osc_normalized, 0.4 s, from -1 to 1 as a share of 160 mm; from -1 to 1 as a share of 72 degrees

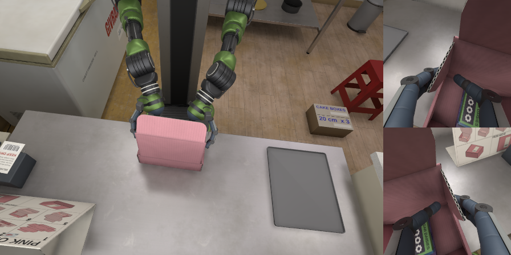R 577 -143 943, 62 -29 -73, -41 -91 2, 22, tips 0 -21 144, 12 14 147, -12 23 146. L 607 66 943, 67 10 -74, 13 -99 -1, 23, tips 0 21 144, 12 -15 147, -12 -25 146. Base. Camera 955 -34 1624, -51 8 -85, 2 100 8

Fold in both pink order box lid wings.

[0.000, 0.000, 0.000, 0.000, 0.000, 0.000, 1.00, 0.000, 0.057, -0.020, 0.000, -0.063, -0.021, 0.000, -0.064, -0.016, 0.003, -0.002, 0.001, 0.000, 0.000, 0.000, 1.00, 0.000, -0.065, -0.021, 0.000, 0.069, -0.026, 0.000, 0.060, -0.018, 0.000, 0.000, 0.000]
